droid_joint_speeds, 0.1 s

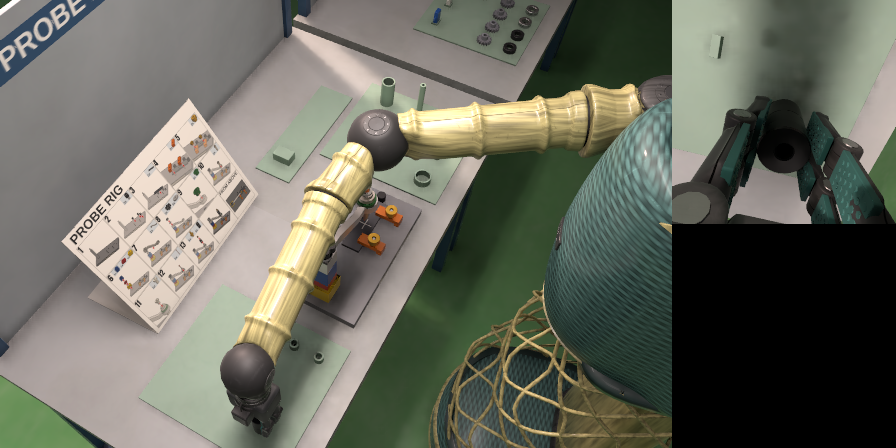R joints 84 -14 80 70 88 79 6, 644 408 56, -1 1 -100, -98 19 1, 34. Torso joints 749. Base. Camera 401 727 1281, 16 -53 -83, -95 -31 1

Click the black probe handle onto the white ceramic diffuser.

[0.08, 0.03, 0.05, 0.07, 0.05, 0.06, 0.03, 0.79, 0.002, 0.000, 0.000, 0.00]
